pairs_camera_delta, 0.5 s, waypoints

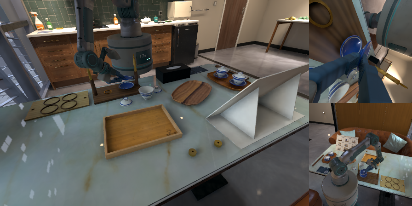R -201 -153 851, 41 15 90, 30 -95 3, 4. Base. Camera 1187, -3 -83 -56

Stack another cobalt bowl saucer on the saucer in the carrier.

position x=+0 y=+14 z=+7 rotation rx=+0.5 ry=+0.0 rz=-0.2 grip=-4 | base forward=+0 left=+0 turn_left=+0.0
